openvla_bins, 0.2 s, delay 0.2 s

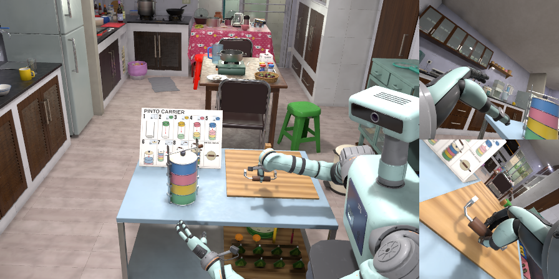R 230 173 1720, -2 83 56, 3 -55 83, 19, tips 13 24 104, 20 55 105, 6 56 106. L -58 304 1305, -20 -43 88, 80 45 40, 81, tips 13 10 103, 18 -89 104, 3 -90 105. Base. Camera 988, 3 -90 -43

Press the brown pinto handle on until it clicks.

125 123 125 130 124 120 13 128 128 128 128 128 128 128 128 128 128 128 128 128 128 128 255 128 128 128 128 128 128 128 128 128 128 128 128
